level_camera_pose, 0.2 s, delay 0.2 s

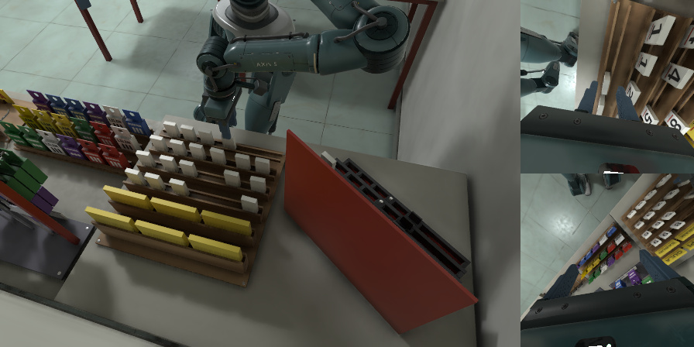R -390 320 654, 0 100 0, 65 0 -76, 110. L -103 608 536, 1 100 1, -29 1 -96, 34. Base. Camera 695, -4 84 55, 100 4 0
R403580414500600500565500424110 L474652384501600501471501404034 B500500500

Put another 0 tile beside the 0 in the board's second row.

L472654385500600501471501404034
